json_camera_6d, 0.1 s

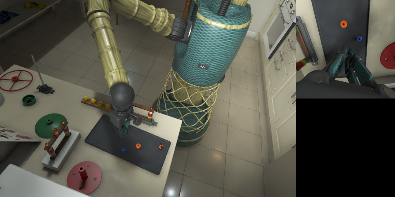R -116 141 850, -11 66 74, -68 49 -54, 7. Base. Camera 818, 11 -65 -75
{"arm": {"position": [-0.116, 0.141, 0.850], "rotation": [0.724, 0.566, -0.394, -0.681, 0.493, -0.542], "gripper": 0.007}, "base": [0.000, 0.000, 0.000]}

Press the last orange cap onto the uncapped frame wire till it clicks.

{"arm": {"position": [-0.109, 0.107, 0.853], "rotation": [0.821, 0.486, -0.300, -0.560, 0.579, -0.593], "gripper": 0.000}, "base": [0.000, 0.000, 0.000]}
